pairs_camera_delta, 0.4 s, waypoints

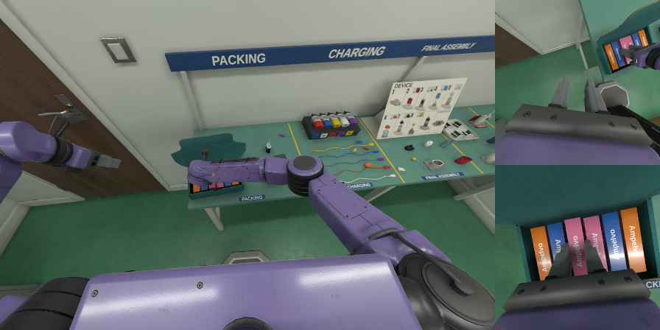R -171 47 769, -5 10 99, 98 -17 7, 29. L -441 -11 531, 15 16 98, 93 31 -19, 30. Base. Camera 742, 0 -55 -84

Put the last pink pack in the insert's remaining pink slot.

R: position x=+17 y=-20 z=-19 rotation rx=-0.2 ry=-1.4 rz=-2.2 grip=+15 | L: position x=+33 y=-17 z=+38 rotation rx=-0.1 ry=+8.5 rz=+13.1 | base forward=+0 left=+0 turn_left=+0.0
